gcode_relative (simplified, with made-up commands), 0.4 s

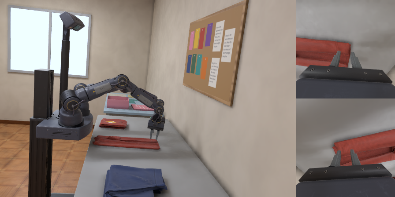R 621 -68 88, -4 16 -99, -99 14 6, 30. L 660 108 76, -7 -18 -98, 100 1 -7, 32. Base. Camera 371 -1739 642, 11 98 -16, 99 -9 10

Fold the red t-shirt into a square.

T1 G91 G1 X31.6 Y5.0 Z-22.7 A0.9 B1.2 C7.1 S30.7
T2 G91 G1 X3.5 Y-5.2 Z-14.0 A0.3 B1.0 C0.0 S32.4
